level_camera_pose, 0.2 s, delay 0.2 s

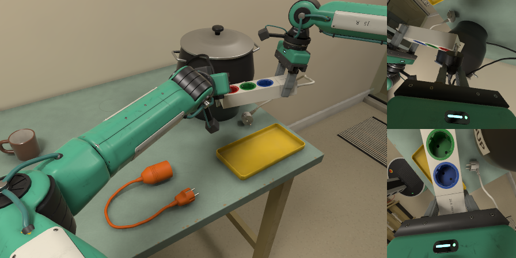R 261 464 773, -12 99 -10, -14 8 99, 55. L 65 418 707, 33 44 84, -93 31 20, 21. Camera 655, 1 63 78, 100 -1 0
R565616443488599490486508599055 L516604427533544584407531520021

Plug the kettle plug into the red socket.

R564615443489599490489509599045 L519597435546513588413523543000
